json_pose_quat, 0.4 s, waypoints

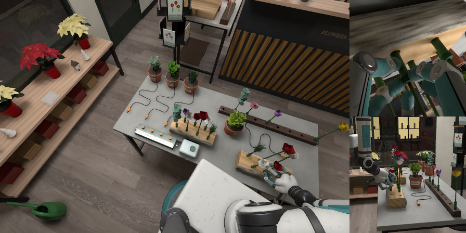R 399 -122 112, 48 53 -69, 48 50 72, 40, tips 0 -28 147, 13 -3 143, 17 23 147, -17 23 147, -11 -3 143. Base. Camera -5 221 994, 39 27 -88, 56 -83 0
{"arm": {"position": [0.399, -0.122, 0.112], "rotation": [0.139, 0.339, 0.856, 0.365], "gripper": 0.040, "thumb": [0.000, -0.028, 0.147], "index": [0.013, -0.003, 0.143], "middle": [0.017, 0.023, 0.147], "ring": [-0.017, 0.023, 0.147], "little": [-0.011, -0.003, 0.143]}, "base": [0.000, 0.000, 0.000]}

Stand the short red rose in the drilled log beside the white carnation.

{"arm": {"position": [0.399, -0.122, 0.106], "thumb": [0.000, -0.029, 0.147], "index": [0.004, -0.002, 0.138], "middle": [0.016, 0.023, 0.147], "ring": [-0.016, 0.023, 0.147], "little": [-0.003, -0.002, 0.138]}}
